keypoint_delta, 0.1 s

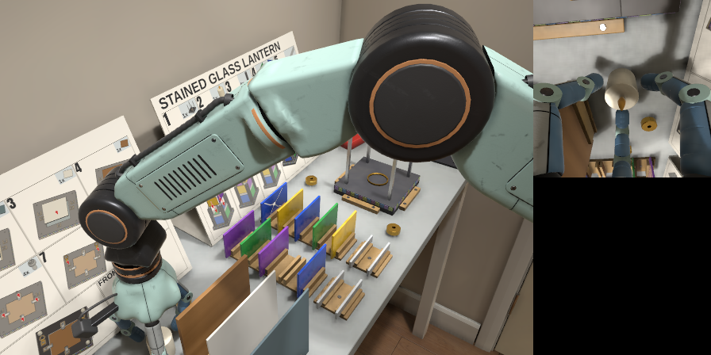R -178 578 408, 0 100 0, -32 0 95, 48, tips 0 -32 146, 27 16 146, -27 16 146. Base. Camera 1396, -2 58 81, 100 3 0

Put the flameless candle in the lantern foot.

R500500500498500507502500493t500504500i496498500m504498500
